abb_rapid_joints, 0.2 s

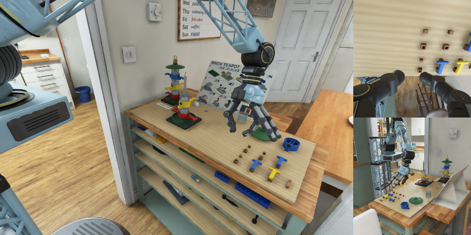R joints 46 53 -3 79 -12 60 67, 508 -588 116, -30 1 -95, -29 -95 9, 26, tips 0 -26 176, 30 125 157, 0 24 178, -30 125 157. Torso joints 634. Camera -103 -609 471, 79 38 -48, 44 -90 1
MoveAbsJ [46.0,53.1,-3.2,79.3,-11.8,60.3,66.5], vmax, fine, tool0;
g_MoveTo 26.4;
Set_thumb [0.0,-25.8,175.6];
Set_index [30.3,124.8,156.7];
Set_middle [0.0,23.9,178.0];
Set_ring [-30.3,124.8,156.9];
Set_torso [633.8];

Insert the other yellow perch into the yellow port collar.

MoveAbsJ [49.7,55.2,-3.5,76.5,-12.3,60.2,63.5], vmax, fine, tool0;
g_MoveTo 26.8;
Set_thumb [0.0,-26.3,175.5];
Set_index [30.3,124.9,156.6];
Set_middle [0.0,23.8,178.0];
Set_ring [-30.3,124.6,157.1];
